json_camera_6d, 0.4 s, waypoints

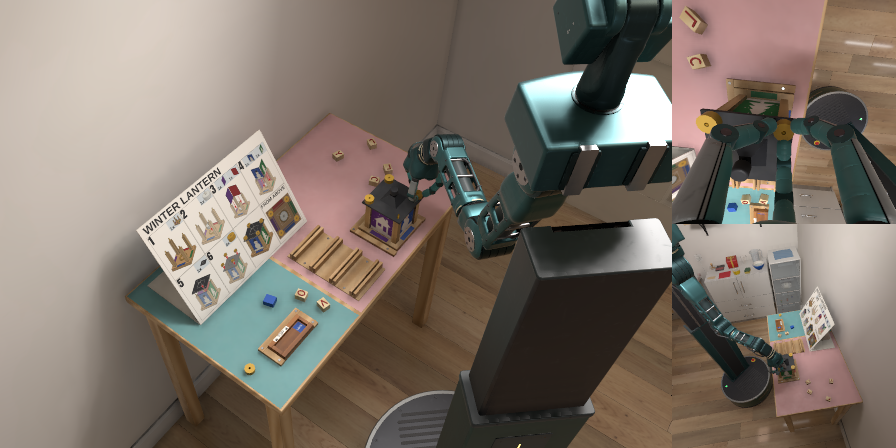R 217 -84 1784, -2 61 79, 49 70 -52, 20, tips 0 -19 152, 16 9 151, -15 9 152. Base. Camera 1469, 1 -63 -78
{"arm": {"position": [0.217, -0.084, 1.784], "rotation": [0.873, -0.374, 0.312, 0.486, 0.700, -0.523], "gripper": 0.020, "thumb": [0.000, -0.019, 0.152], "index": [0.016, 0.009, 0.151], "middle": [-0.015, 0.009, 0.152]}, "base": [0.000, 0.000, 0.000]}

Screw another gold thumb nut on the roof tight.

{"arm": {"position": [0.217, -0.084, 1.783], "rotation": [0.839, -0.419, 0.346, 0.543, 0.674, -0.502], "gripper": 0.020, "thumb": [0.000, -0.020, 0.152], "index": [0.017, 0.009, 0.151], "middle": [-0.016, 0.009, 0.152]}, "base": [0.000, 0.000, 0.000]}
